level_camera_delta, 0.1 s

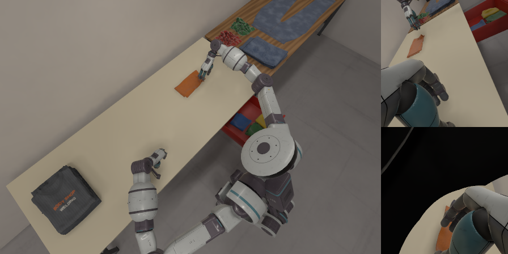R 152 1261 1062, -3 100 -3, -67 -4 -74, 49, tips 21 23 153, 30 92 155, 6 93 154. L -167 1242 338, 0 100 -1, -43 -1 -90, 44, tips 21 -26 153, 30 -90 154, 6 -90 154. Base. Camera 2178, 2 90 43, 100 -2 0

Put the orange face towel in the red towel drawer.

R472502527501501501501t500500500i501501500m500500500 L500501500500500500501t500500500i500500500m500500500 B500500500
